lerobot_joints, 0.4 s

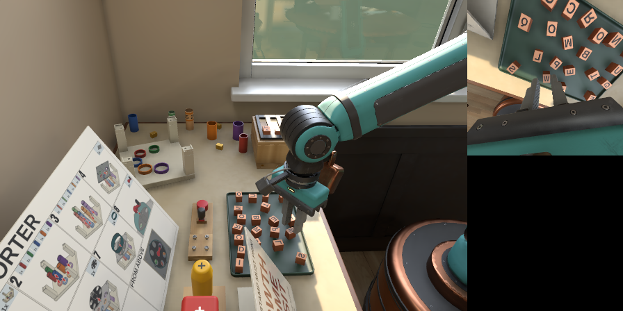R joints -8 7 107 0 65 150, 696 84 50, 0 0 -100, 60 -80 0, 22. Camera 871 588 572, -7 -82 -56, -100 6 3
{"j1.pos": -7.5, "j2.pos": 7.3, "j3.pos": 107.3, "j4.pos": 0.0, "j5.pos": 65.3, "j6.pos": 150.5, "grip.pos": 20}

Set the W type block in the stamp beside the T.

{"j1.pos": -7.2, "j2.pos": 7.6, "j3.pos": 107.4, "j4.pos": 0.0, "j5.pos": 64.9, "j6.pos": 161.9, "grip.pos": 20}
